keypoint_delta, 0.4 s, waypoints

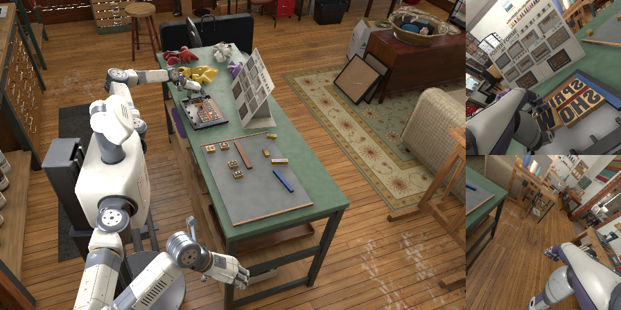R 4 979 482, 0 100 0, 100 0 7, 96, tips 15 -12 123, 21 106 124, 4 106 125, -13 107 122, -28 104 102. L -167 1170 1627, 13 99 5, -93 13 -34, 37, tips 15 -20 124, 24 -72 125, 6 -72 125, -10 -42 56, -22 -42 51. Base. Camera 1249, 2 70 71, 100 -3 0

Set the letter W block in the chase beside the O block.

R500500500 L497519506514498505485501500t500482496i499510498m500509497r500499500l501501501
